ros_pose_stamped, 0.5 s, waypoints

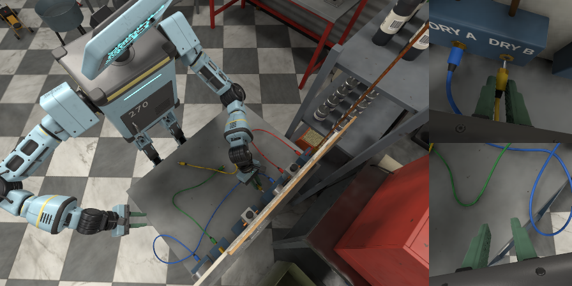R 404 -330 123, 37 54 -76, 82 -57 -1, 29. L 633 135 66, 61 3 -80, 3 -100 -1, 15. Base. Camera 717 -178 1096, -33 28 -90, 69 72 -3
right_pose: {position: {x: 0.4036, y: -0.3305, z: 0.1235}, orientation: {x: -0.831, y: -0.433, z: -0.308, w: 0.166}}
right_gripper: {position: 0.0293}
left_pose: {position: {x: 0.6332, y: 0.1355, z: 0.0661}, orientation: {x: -0.947, y: -0.015, z: -0.320, w: 0.008}}
left_gripper: {position: 0.0146}
base: {forward: 0.0000, left: 0.0000, turn_left: 0.000}

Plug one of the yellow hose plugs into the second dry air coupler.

left_pose: {position: {x: 0.6493, y: 0.1351, z: 0.0660}, orientation: {x: -0.947, y: -0.016, z: -0.320, w: 0.008}}
left_gripper: {position: 0.0000}
base: {forward: -0.0001, left: 0.0000, turn_left: 0.000}
